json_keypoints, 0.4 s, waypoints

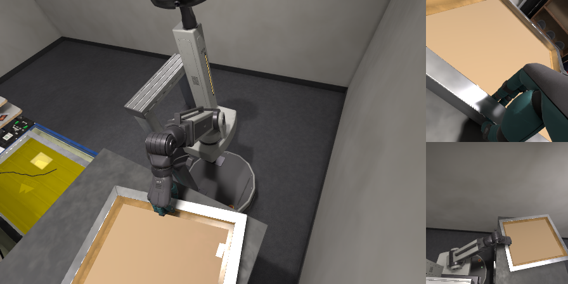R 199 -470 1205, -1 0 -100, 23 -97 0, 32, tips 15 24 122, 21 70 124, 4 71 123, -13 70 120, -27 66 108. Camera 522 -560 1871, -38 45 -81, 87 46 -16
{"arm": {"points": [199.6, -470.0, 1325.1, 193.0, -444.9, 1205.1, 204.7, -495.3, 1205.1], "thumb": [14.8, 23.5, 122.4], "index": [21.1, 69.6, 123.6], "middle": [4.1, 70.9, 123.1], "ring": [-12.5, 70.3, 119.5], "little": [-27.5, 66.2, 107.6]}}

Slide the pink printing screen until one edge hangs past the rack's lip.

{"arm": {"points": [199.5, -469.6, 1324.9, 195.0, -453.5, 1204.9, 202.5, -485.8, 1204.9], "thumb": [19.8, 61.9, 105.1], "index": [19.8, 46.0, 117.2], "middle": [4.9, 58.6, 118.7], "ring": [-11.9, 63.2, 117.6], "little": [-27.5, 64.5, 107.6]}}
